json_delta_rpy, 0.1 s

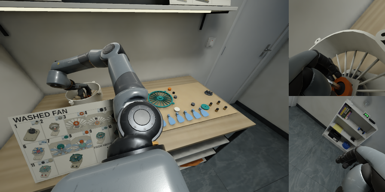R 435 -268 267, -1 0 -100, 100 1 -1, 96, tips 17 -13 122, 29 106 123, 6 107 125, -18 107 121. L -201 692 113, 1 0 -100, -32 -95 0, 39, tips 16 -17 124, 26 -74 125, 6 -73 125, -13 -41 65. Base. Head 76 40. Camera 70 83 552, 19 75 -64, 97 -24 0

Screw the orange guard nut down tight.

{"left": {"position": {"x": -0.8, "y": -0.3, "z": -0.1}, "rotation": {"roll": 0.1, "pitch": -0.2, "yaw": -10.8}, "grip": 0.25, "thumb": {"thumb_x": -0.5, "thumb_y": 2.7, "thumb_z": 0.9}, "index": {"index_x": 0.0, "index_y": -1.2, "index_z": 0.0}, "middle": {"middle_x": 0.0, "middle_y": -1.1, "middle_z": 0.9}}}
